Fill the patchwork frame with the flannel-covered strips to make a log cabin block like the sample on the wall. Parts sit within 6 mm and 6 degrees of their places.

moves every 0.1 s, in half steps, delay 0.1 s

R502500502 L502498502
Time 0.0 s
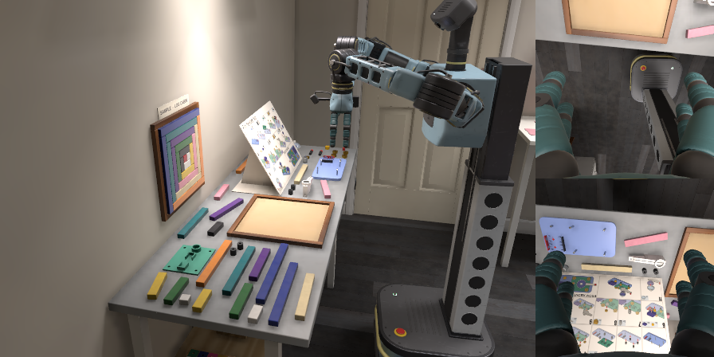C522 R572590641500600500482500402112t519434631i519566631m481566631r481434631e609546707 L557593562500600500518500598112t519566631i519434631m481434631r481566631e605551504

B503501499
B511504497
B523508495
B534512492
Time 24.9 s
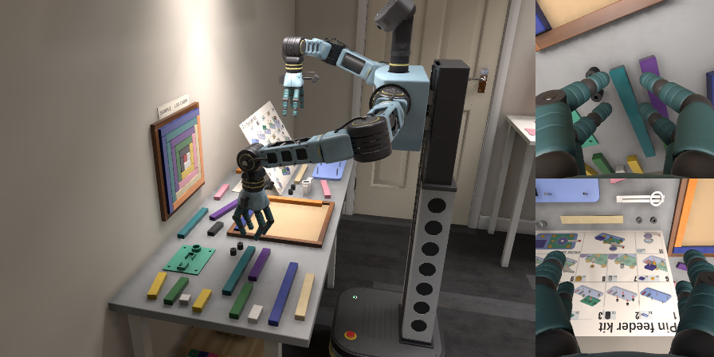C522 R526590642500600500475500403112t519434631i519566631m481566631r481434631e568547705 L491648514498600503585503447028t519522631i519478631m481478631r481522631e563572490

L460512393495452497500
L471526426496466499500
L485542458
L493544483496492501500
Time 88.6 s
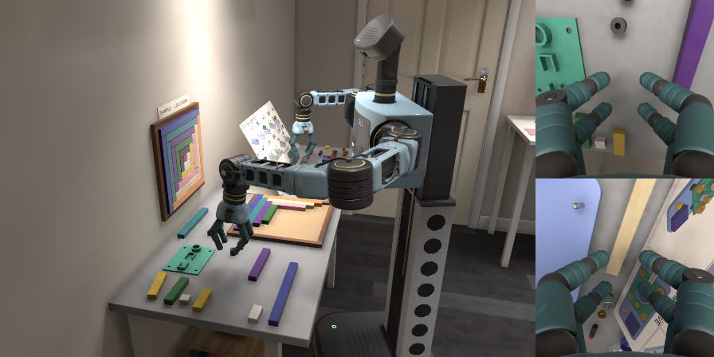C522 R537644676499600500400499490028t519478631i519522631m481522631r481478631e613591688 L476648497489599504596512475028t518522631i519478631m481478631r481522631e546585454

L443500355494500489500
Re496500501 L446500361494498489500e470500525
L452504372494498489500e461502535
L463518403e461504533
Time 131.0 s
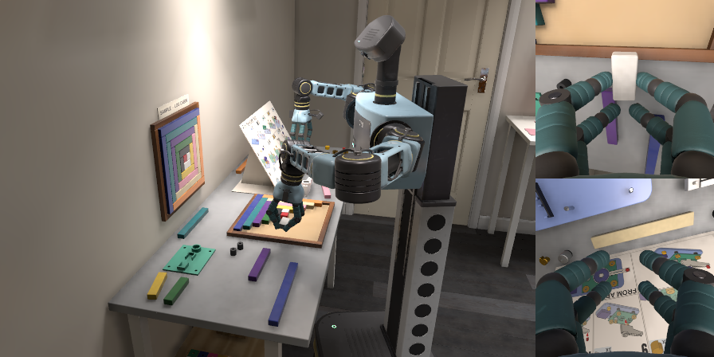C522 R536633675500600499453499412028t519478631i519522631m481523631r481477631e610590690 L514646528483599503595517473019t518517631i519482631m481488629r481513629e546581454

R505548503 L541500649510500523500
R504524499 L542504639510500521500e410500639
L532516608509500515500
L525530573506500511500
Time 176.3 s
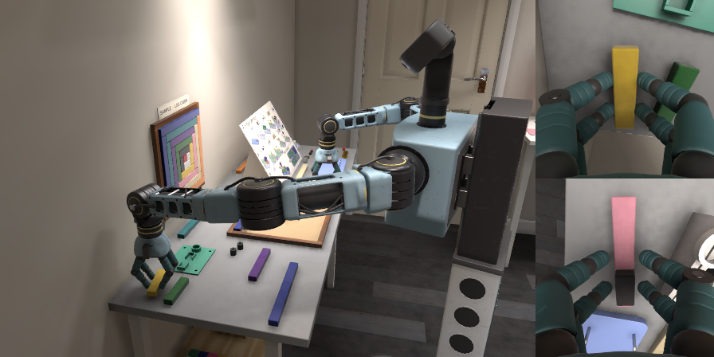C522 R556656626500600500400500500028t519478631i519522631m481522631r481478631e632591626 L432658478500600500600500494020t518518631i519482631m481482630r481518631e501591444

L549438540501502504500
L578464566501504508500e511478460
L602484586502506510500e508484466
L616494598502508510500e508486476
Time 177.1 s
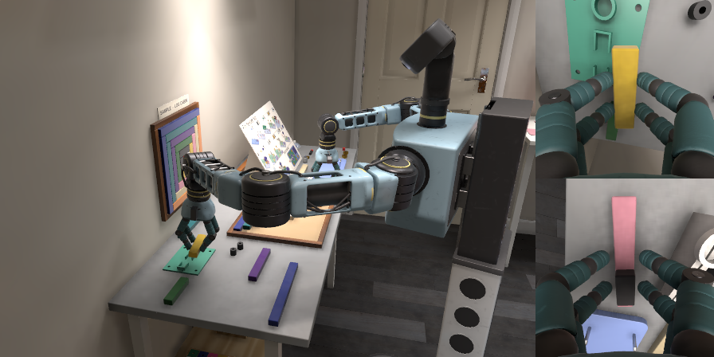C522 R556656626500600500400500500028t519478631i519522631m481522631r481478631e632591626 L458646501489599501599511488020t518518631i519482631m481482631r481518631e503584435

L621502605504508511500e485496557
L621500605504508510500e485492567
L621500603504508510500e486490586
L621500603504508510500e489492593
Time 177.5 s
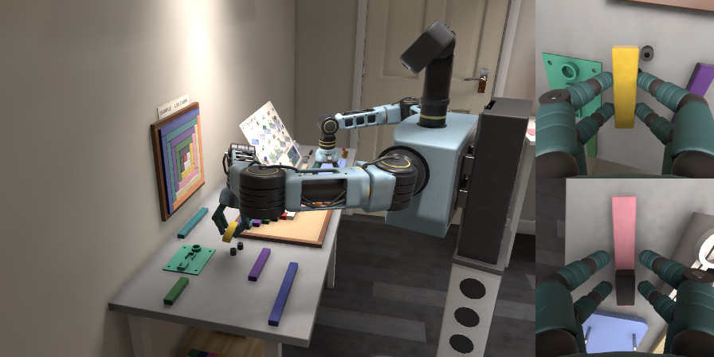C522 R556656626500600500400500500028t519478631i519522631m481522631r481478631e632591626 L478646520482598503597519484020t518518631i519482631m481482631r481518631e501583443

L621500603504508511500e496492606
Re498496500 L621500603504508511500
R502498498 L621500603504506511500
L621500601504506511500
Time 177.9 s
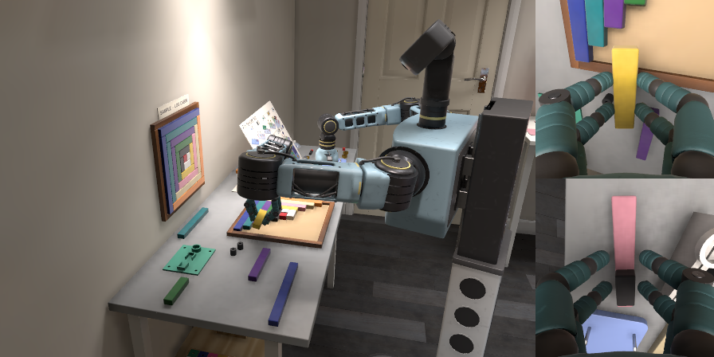C522 R556656626500600500400500500028t519478631i519522631m481522631r481478631e632591626 L499646539475597505595526480020t518518631i519482631m481482631r481518631e500581461

L621500601504508511500
L611500595504508510500
L601502584504506510500
L575518562505506507500
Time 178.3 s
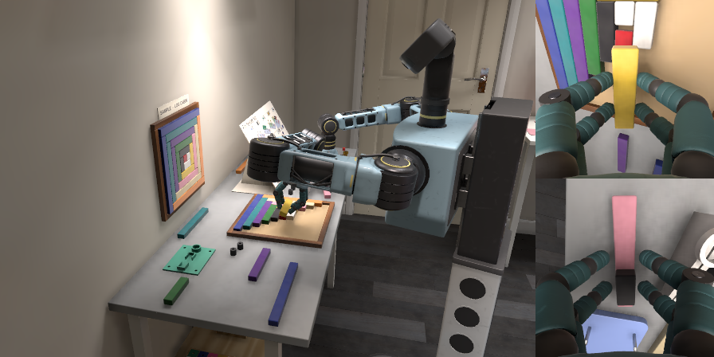C522 R556656626500600500400500500028t519478631i519522631m481522631r481478631e632590626 L519646557468595507592533477020t518518631i519482631m481482631r481518631e505582484

L547536537
L521540515
L507532503
hold
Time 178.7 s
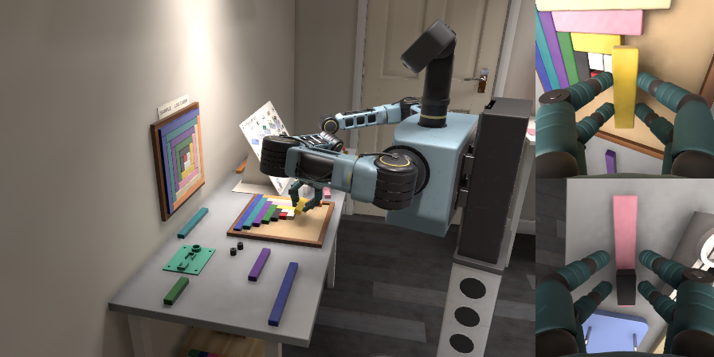C522 R556656626500600500400500500028t519478631i519522631m481522631r481478631e632590626 L529651566465593509590536475020t518518631i519482631m481482631r481518631e511585495

hold
hold
L500500498
Le503494504
hold
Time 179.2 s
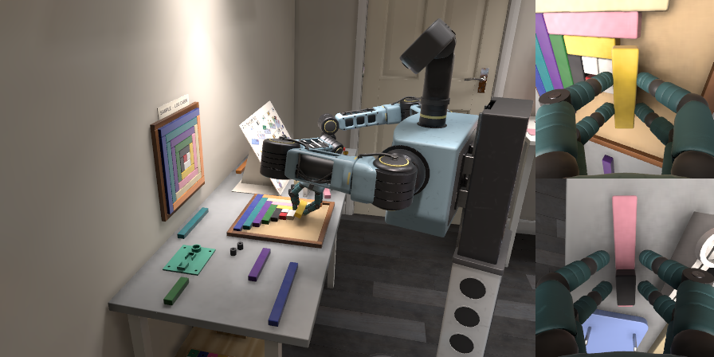C522 R556656626500600500400500500028t519478631i519522631m481522631r481478631e632590626 L529653566465593510590536475020t518518631i519482631m481482631r481518631e511586496

hold
hold
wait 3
L499498496
hold
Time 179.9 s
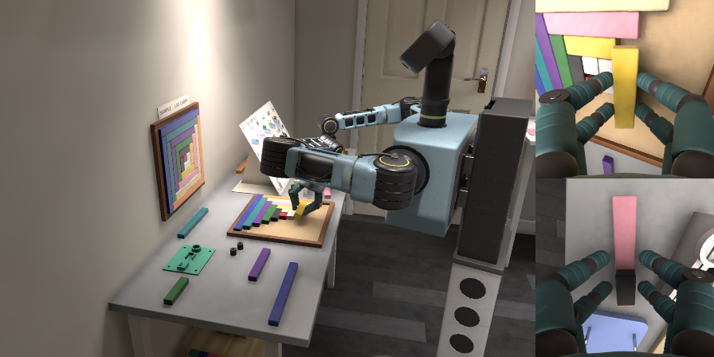C522 R556656626500600500400500500028t519478631i519522631m481522631r481478631e632590626 L529653566465593510590536475020t518518631i519482631m481482631r481518631e511585496

hold
L499500496
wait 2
L501504496
L499508496
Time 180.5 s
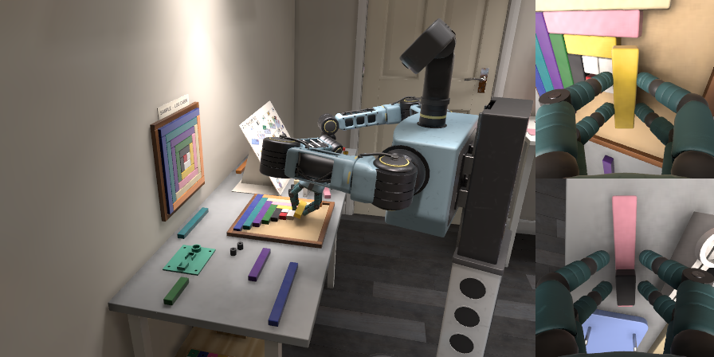C522 R556656626500600500400500500028t519478631i519522631m481522631r481478631e632590626 L529653566465593510590536475020t518518631i519482631m481482631r481518631e511585495

L500520498
L500528500
L501526504
L499516506
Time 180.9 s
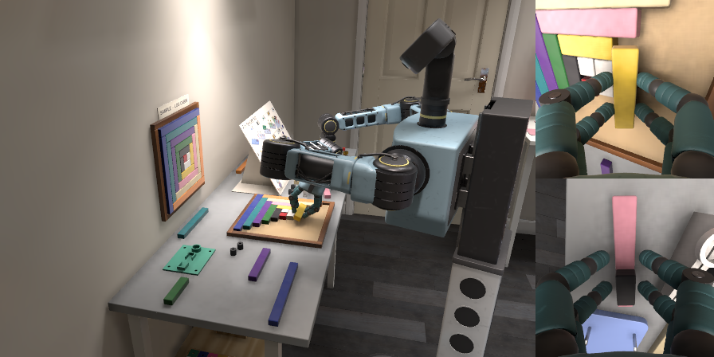C522 R556656626500600500400500500028t519478631i519522631m481522631r481478631e632590626 L529656566465593510590536475020t518518631i519482631m481482631r481518631e511587496

L499508504
hold
hold
L502498498
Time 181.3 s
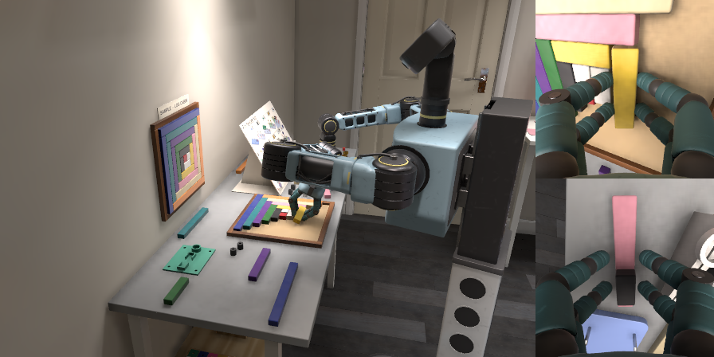C522 R556656626500600500400500500028t519478631i519522631m481522631r481478631e632590626 L529659567465593510590536475020t518518631i519482631m481482631r481518631e511588497

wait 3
Lt500498499i500503499m500502499r500497499
Lt500501500i500501500m500501500r500501500
L500500498t500502500i500498500m500498500r500502500
Lt500503500i500497500m500497500r500503500
hold
Lt500501500i500498500
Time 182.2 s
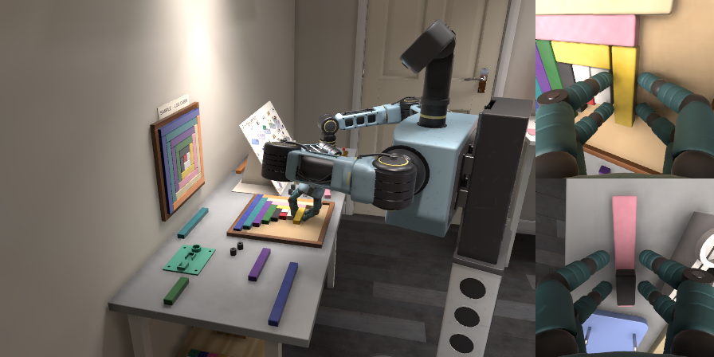C522 R556656626500600500400500500028t519478631i519522631m481522631r481478631e632590626 L529659567465593510590536475025t518521631i519480631m481480631r481521631e512588497

L500498498
L496498499t500501500i500499500m500499500r500501500
L492498499i500499500
L492498499
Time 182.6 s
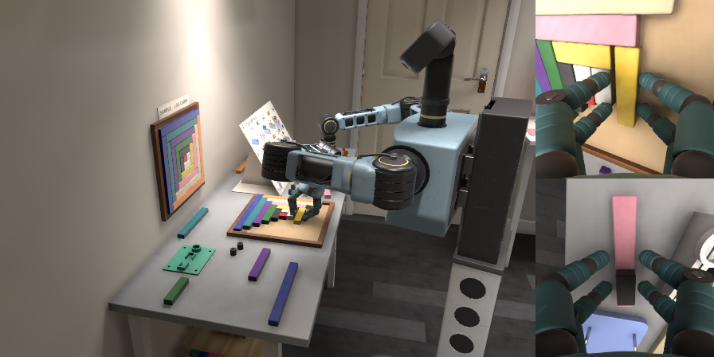C522 R556656626500600500400500500028t519478631i519522631m481522631r481478631e632590626 L528659567465593510590536475027t518522631i519479631m481478631r481522631e511588497

hold
L500494498
L502478498
L503450495
